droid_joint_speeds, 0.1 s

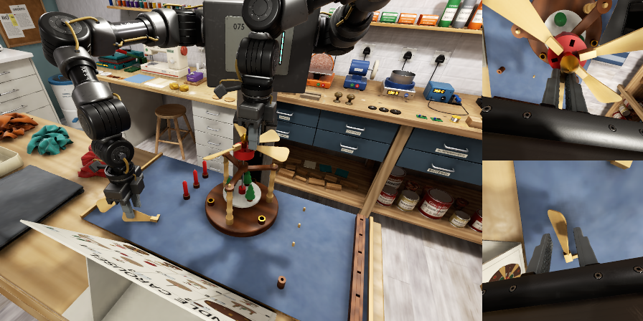R joints 93 34 -124 90 -58 3 56, 542 -310 51, 0 0 -100, -100 -1 0, 32. L joints 119 1 -113 104 -62 23 -92, 458 21 256, -1 1 -100, -97 26 1, 10. Torso joints 825. Camera 990 40 587, -80 -8 -59, -12 99 3

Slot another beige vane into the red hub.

[-0.13, -0.02, -0.01, -0.10, 0.08, -0.05, -0.06, 0.71, 0.00, 0.00, 0.01, 0.02, 0.00, -0.01, 0.02, 1.00, 0.001]
